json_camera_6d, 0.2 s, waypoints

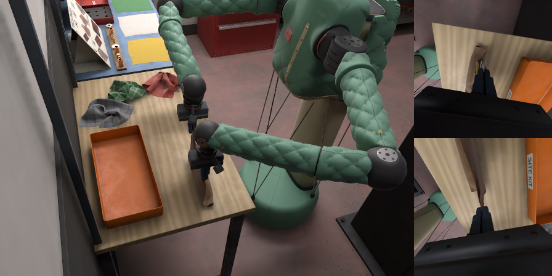R -59 -33 1409, -6 69 72, -97 13 -21, 2. L -9 133 1272, -6 69 72, -97 13 -21, 2. Base. Camera 2011, 5 -69 -72
{"right": {"position": [-0.059, -0.033, 1.409], "rotation": [0.242, 0.707, -0.664, -0.968, 0.134, -0.211], "gripper": 0.002}, "left": {"position": [-0.009, 0.133, 1.272], "rotation": [0.238, 0.708, -0.665, -0.970, 0.133, -0.206], "gripper": 0.002}, "base": [0.000, 0.000, 0.000]}

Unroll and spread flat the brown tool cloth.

{"right": {"position": [-0.049, -0.033, 1.411], "rotation": [0.242, 0.710, -0.661, -0.968, 0.127, -0.218], "gripper": 0.000}, "left": {"position": [0.002, 0.132, 1.275], "rotation": [0.238, 0.707, -0.666, -0.969, 0.124, -0.215], "gripper": 0.000}, "base": [0.000, 0.000, 0.000]}
